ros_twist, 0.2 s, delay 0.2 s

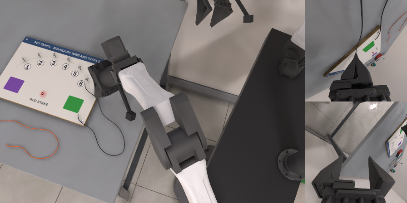R 369 -306 899, 41 38 -83, 50 67 55, 75. L 570 80 833, 67 23 -70, 22 85 48, 0. Camera 234 311 1635, 19 -34 -92, -88 -48 0

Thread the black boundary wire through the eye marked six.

right_twist: {linear: {x: 0.000, y: 0.000, z: 0.000}, angular: {x: 0.00, y: 0.00, z: 0.00}}
right_gripper: {position: 0.075}
left_twist: {linear: {x: -0.005, y: -0.030, z: -0.006}, angular: {x: -0.13, y: 0.17, z: 0.04}}
left_gripper: {position: 0.000}
